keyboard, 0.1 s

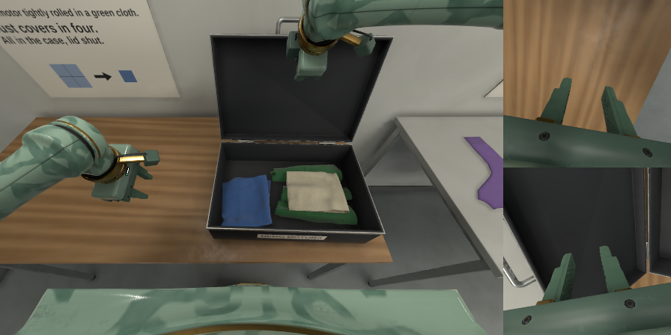R 116 231 461, 2 76 64, -2 64 -76, 33. L -270 417 241, 2 97 24, -3 24 -97, 40. Base. Head 0 54. Camera 626, 0 81 58, 100 0 0

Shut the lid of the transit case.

R> d2 r13 w12 i2
